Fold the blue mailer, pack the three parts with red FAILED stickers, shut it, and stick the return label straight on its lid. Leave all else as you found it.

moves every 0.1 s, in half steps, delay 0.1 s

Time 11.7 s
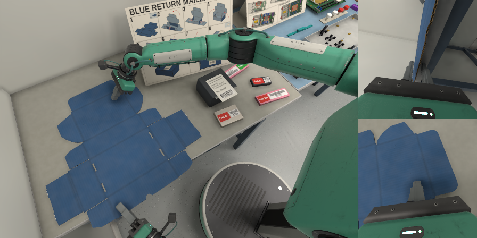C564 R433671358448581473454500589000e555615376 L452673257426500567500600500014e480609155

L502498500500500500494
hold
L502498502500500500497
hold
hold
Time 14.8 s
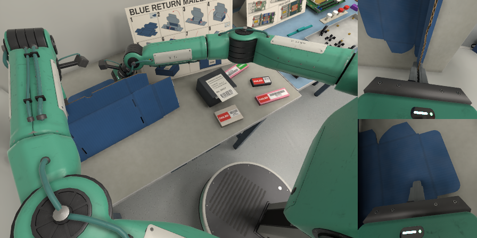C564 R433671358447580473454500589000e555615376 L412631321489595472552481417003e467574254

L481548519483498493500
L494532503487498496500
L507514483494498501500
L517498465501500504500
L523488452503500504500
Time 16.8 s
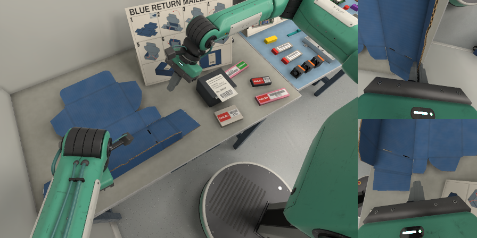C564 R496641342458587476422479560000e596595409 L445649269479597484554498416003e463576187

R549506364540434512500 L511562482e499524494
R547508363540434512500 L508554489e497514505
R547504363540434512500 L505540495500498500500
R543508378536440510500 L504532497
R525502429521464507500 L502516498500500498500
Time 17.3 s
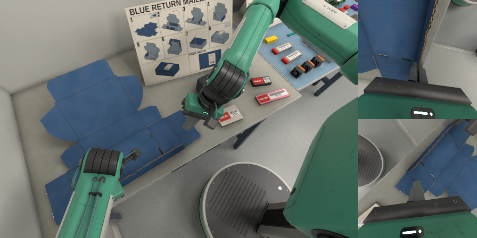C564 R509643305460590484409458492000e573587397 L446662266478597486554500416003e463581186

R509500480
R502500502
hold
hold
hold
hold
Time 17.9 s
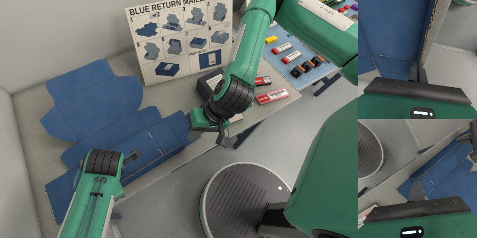C564 R510643303460590485410458487000e570586395 L446662266478597486554500416003e463581186

R500500500
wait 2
R500504498
R489532482
R478564465
R474576464
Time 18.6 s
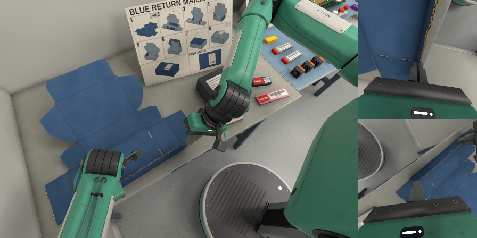C564 R506653297460590485410458487000e566591392 L446662266478596486554500416003e463581186

R474572478
R470552517
R461528549
R443508552
R425502534500500498500 L502506500500500498500
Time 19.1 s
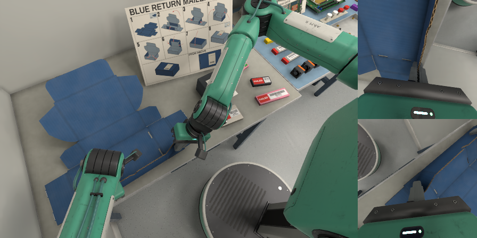C564 R496663303460590484410458487000e565599391 L446662266478597486554500416003e463581186

R417500501495496485500
R424498470489490471500
R445496438487490468500
R472496424489492471500
R490498449495496485500
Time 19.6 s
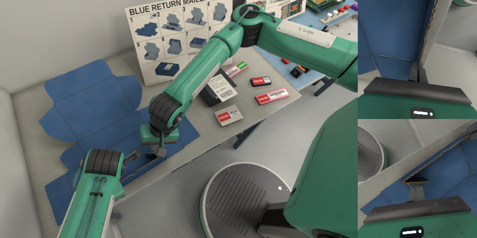C564 R479663293484595475404479483000e551600375 L446662266478597486554500416003e463581186

R500494488
R509472531497510509500
R514450563494522515500
R521446569483538511500
R526454561472550500500
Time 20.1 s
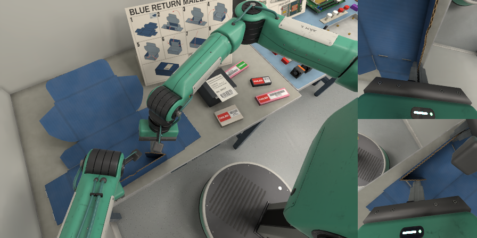C564 R481655302475593472404474500000e559597385 L446662266478596486554500416003e463581186

R522472563462556488500e569518562
R516488572456558479500
R512498577455556475500
R510500577455554475500
R508500576455552475500
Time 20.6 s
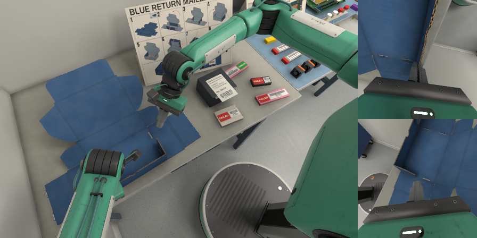C564 R485651321471583452417504556000e579605400 L446662266478596486554500416003e463581186

R508502576455550475500
R502508577457548474500
R494516578462544478500
R479534570475528486500
R467550558489512494500
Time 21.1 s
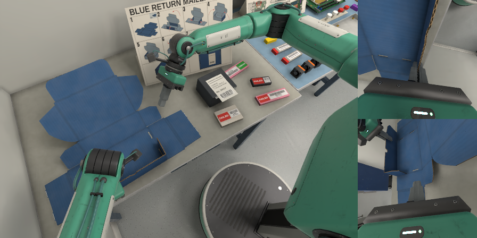C564 R483655343464569437450543576000e592615405 L446662266478596486554500416003e463581186

R477534532
R493510509
hold
hold
R494516485500502500530
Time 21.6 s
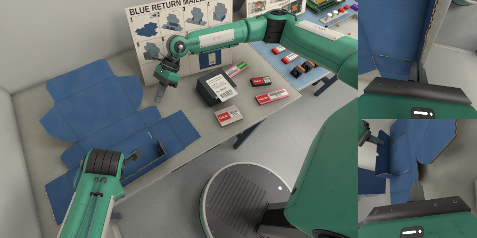C564 R480660347464569437452544576000e591617403 L446662266478596486554500416003e463581186

R487532472502504498500
R488524465503516491500
R493504469503532481500
R499488468505548471500
R503478467506560463500e466424501
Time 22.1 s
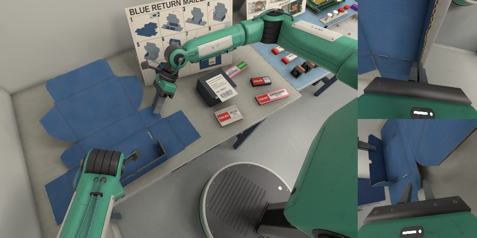C564 R477664338461576448477547585030e585613402 L446662266478596485554500416003e463581186

R502482463508566460500
R498494462509566458500
R491504459511564458500
R485512460512560460500
R492510473508538474500
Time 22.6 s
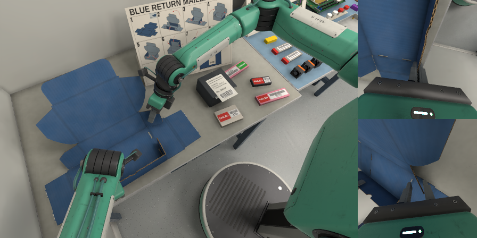C564 R476663328471593478546534582030e567596393 L446662266478596486554500416003e463581186

R498502490
R502500500500502498500
hold
R502498500500500500492
hold
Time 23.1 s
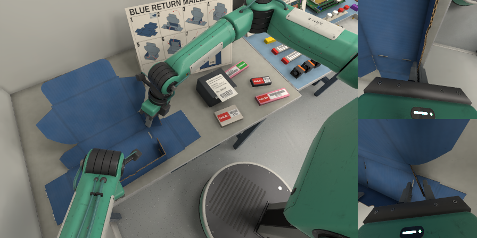C564 R476663327474595481552530580024e565595391 L446662266478596485554500416003e463581186

R500498500500500500492
hold
R502498500500500500493
hold
R502500500500500500497
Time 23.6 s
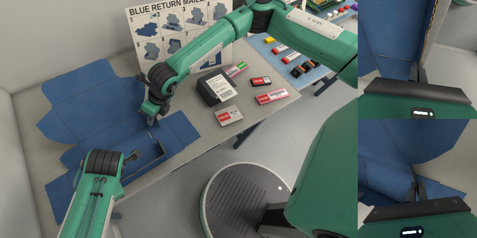C564 R475663327474595481552530580008e565595391 L446662266478596485554500416003e463581186

hold
R503500504500502500497
hold
hold
R500500498506518489500
R495498493515538477500
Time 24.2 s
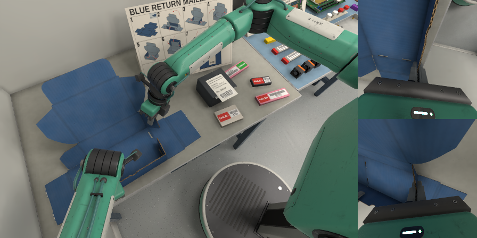C564 R475663326475595481553529579002e563594389 L446662266478596486554500416003e463581186

R492498489521542476500
R492500489521538482500
R496502490525530494500
R502506489531520505500
R505508491534512513500
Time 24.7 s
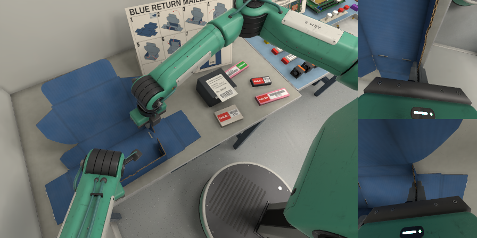C564 R473663323486599509579506560002e550587375 L446662266478596486554500416003e463581186

R507510491535508517500e473470458
R507510491535508519500
R507512491538508520500
R505512491537512518500
R505512491533516517500
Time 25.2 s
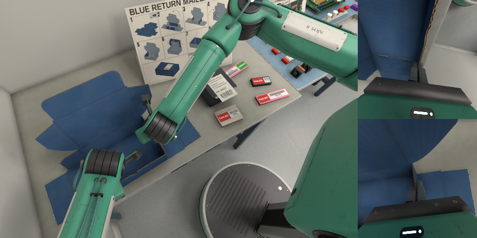C564 R474666319471585543584501555002e542581361 L446662267478597486554500416003e463581186

R503508495522512513500
hold
hold
hold
L502504498498500498540
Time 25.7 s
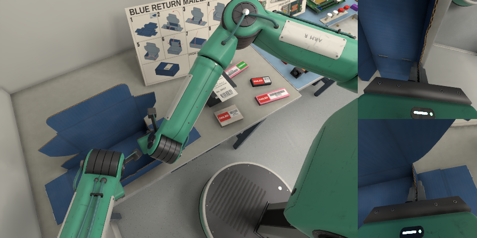C564 R474666318469579554587500549002e540581357 L446662267478597486554500416003e463581186

L502504498498500498540
L502504500500500498536
hold
L502490500
L493454495500498500500
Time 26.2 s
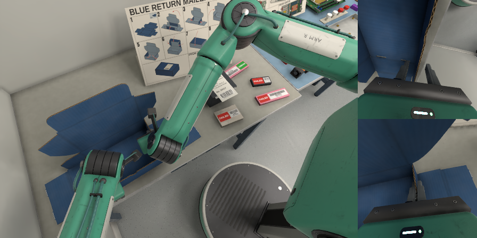C564 R475666318470578554587500549002e540581357 L446663266479597486554499416045e463581186

L486418488502490500500
L481432473514456498500
L477468459527418494500e523504440
L474490452533398493500e528514433
L474494453533394493500e531520430
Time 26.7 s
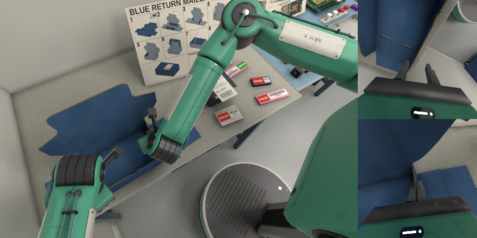C564 R475666318470578554587500549002e540581357 L441650259487599492585507447045e468579172

L475494455535396492500e536518431
L473498456535396492500
L462524466531404493500
L452554479525418494500
R502506500504500501500 L465562496515450495500
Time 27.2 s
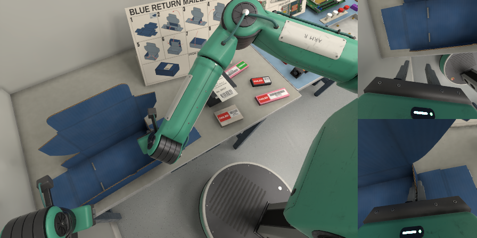C564 R475666318470578554587500549002e540581357 L432654248491598515591502541045e477586157

L485552508
L483528531
L470508553e463490561
L476498567498500500500e460486569
L492496566493500497500e464492569
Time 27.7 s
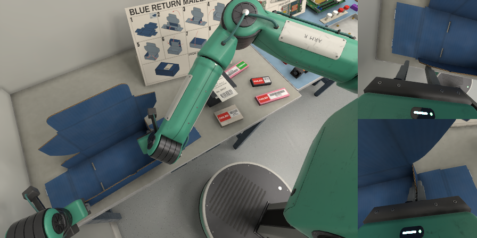C564 R475666318470579554588500548002e540581357 L424663255490598517584499554045e470586168

L514496561491500495500
L529498554489500494500
L539498542484500490500
L546500531480500487500
L553498518477500485500
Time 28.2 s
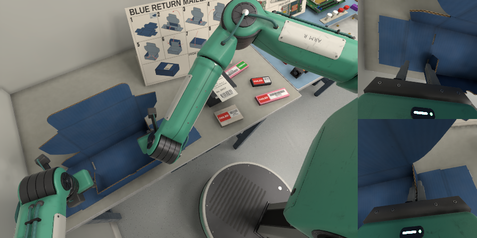C564 R475666318470579554588500548002e540581357 L431663271499600504584499554045e463584184

L561498502478500487500
L555498489484500490500
L544498485e501496496
L524498488498500498500e501496496
L508496497e499494506
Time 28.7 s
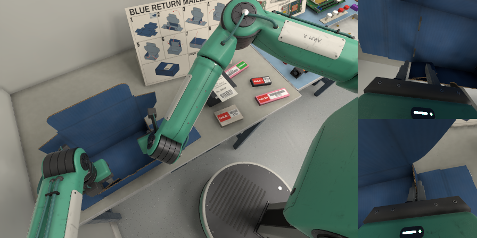C564 R475666318470579554587500549002e540581357 L442663269506600492584499554045e462583187

L487476510e498492511
L469448521505500503500e498490511
L456438519522500513500e507484481
L445446513540500524500e520496438
L415462516547500531500e519512442
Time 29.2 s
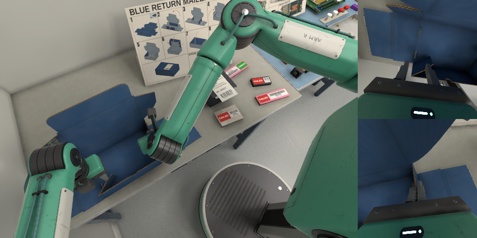C564 R475666318470579554587500549002e540581356 L435653273499600503584499554045e464580181

L383480529547500531500e509522470
L373496543545500529500e499528496
L379504552541498528500e492530515
L405510562534498523500e485532535
L434516567525500516500e482530550
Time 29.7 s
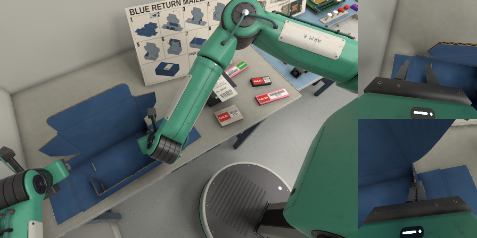C564 R475666318470579554587500548002e540581357 L404650283474587543584499554045e464587181

L462530553514500510500e484524549
L483544531
L502546514
L516540499
L526524474498500500500
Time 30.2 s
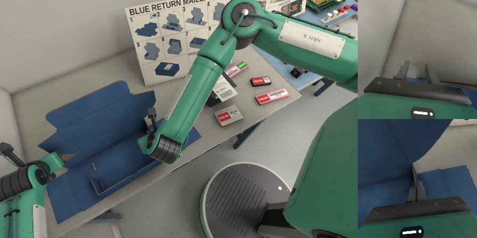C564 R475666318470579554588500548002e540581357 L397660292469581550584499554045e462592188

L530510445496500499500
L545502438493500495500
L565502449491500493500e517486453
L581502477489500494500
L587498502491500495500
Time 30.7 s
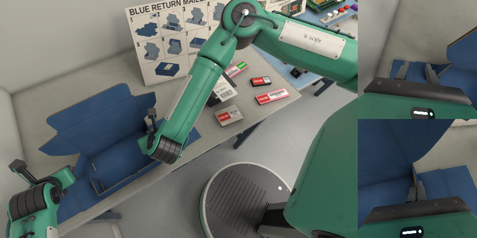C564 R475666318470579554587500548002e540581357 L409663279472585545584499554045e466590175

L575498522495500497500
L558498533
L542500544
L528498550
L514498548e481498548
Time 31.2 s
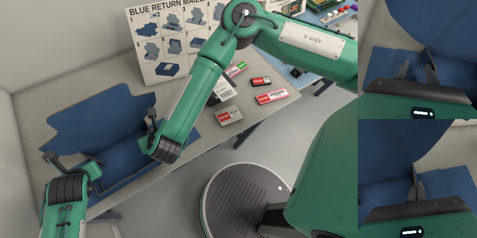C564 R475666318470579554587500548002e540581357 L425663287473586543584499554045e464590179

L504494540e486494541
L503474508500502500500
L507448468
L510438436509500507500
L511442415518498511500
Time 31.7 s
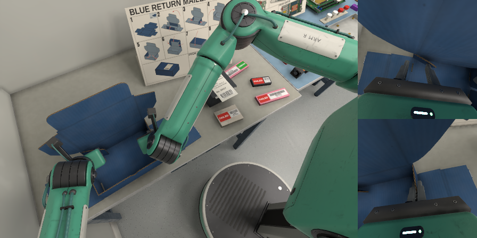C564 R475666318470579554588500548002e540581356 L427656289473586543584499554045e467587174

L502468396520486513500
L490494386520472511500
L485514383522468511500
L484520385523470515500
L487530407517480518500
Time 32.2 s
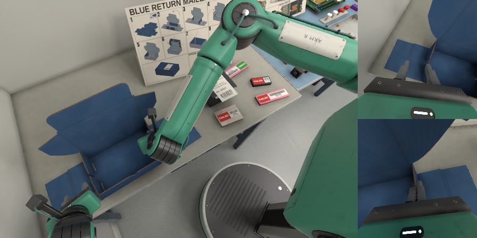C564 R475666318470579554588500548002e540581357 L425652259454572552572497569045e487591144

L491538435513492520500
L494542450511496520500
L497536458509498517500
L500518478506500509500
hold
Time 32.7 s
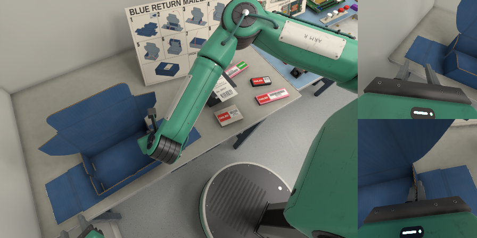C564 R475666318470579554588500548002e540581357 L423662242439556556567500574045e496592137

hold
hold
R503504504500498512500 L499508506500500502500
R505504505494500523500 L493518509
R507504505490500528500 L492524511500502502500
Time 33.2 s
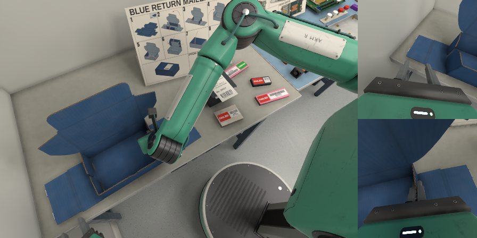C564 R475666318465579551587508548002e542581360 L422664243439556556567500574045e494592138

R507504505490500526500 L490524514
R505504503495498519500 L482520529500500502500
R503504504498498514500 L473512545e454506542
L471504547
L474492543
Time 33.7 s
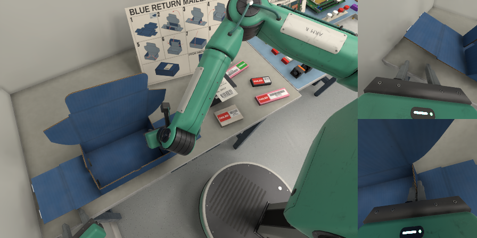C564 R476666319455578544585524547002e545581366 L417669251438555557568501573045e485594147

R500504502507500503500 L490482524500500498500
R500504500508500501500 L503470508497500496500
R498504500511500494500 L514462502495500493500
R496504499516500487500 L521458507492500485500
R495504497519500483500 L522452511488502478500
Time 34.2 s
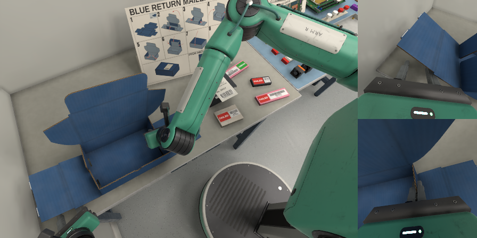C564 R476666319458578546586519547002e543581363 L416663255441559555568499574045e484591148

R497506496521500478500 L523450515486506474500
R497506496519498481500 L521448517487512468500
R499504496514496488500 L517448519490514463500
R502504498511498492500 L518448523494514462500
R502506500510498496500 L520450525498514462500
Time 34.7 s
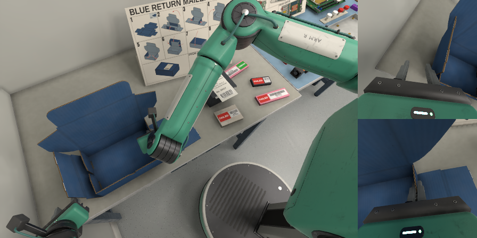C564 R474666318471579554588500548002e540582356 L421650259466579551572487568045e481585151

L530462534504514465500e478480530
L545480543513512468500
L550500545518508473500
R502504500508498499500 L545516541517506479500
L531516529510504486500
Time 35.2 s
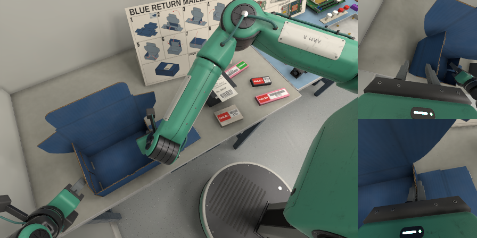C564 R474666318471579555588499548002e540582356 L432645270498578562571458556045e477584156

R504504499506498501500 L514506514
hold
hold
L502516524502504498500
L501532544504506497500
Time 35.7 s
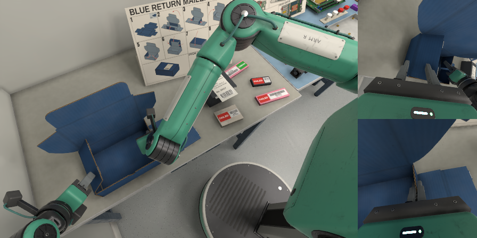C564 R474666318471578555588499548002e540582356 L433646272501577563570455555045e475584159

L497538547501504504500
L496534539498502511500e475494545
Re494498485 L495530531492504515500e477488544
L490530528485506521500e475490549
L490532526482506525500e477484548
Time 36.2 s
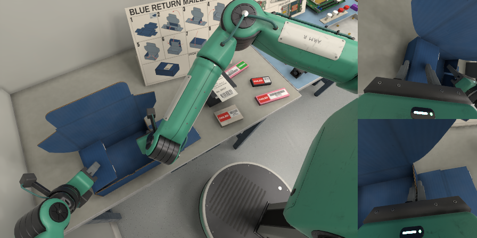C564 R474666318471579555588499548002e540581356 L432655283498579561576462552045e469583170

L487530522482506529500e479484548
L487526518482504529500
L486530512482504529500
L478538516488504528500e485514535
L474542516494502523500e485530535
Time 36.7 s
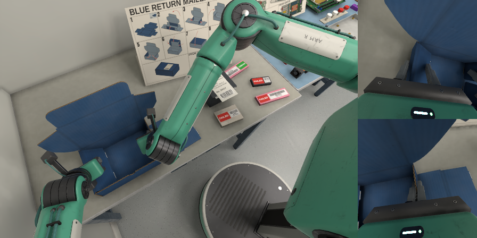C564 R474666318471579555588499547002e540581356 L428663288479585548585492551045e464581181

L483530509496500515500e491520522
L494508503
hold
hold
R502502500 L495498497500500500460
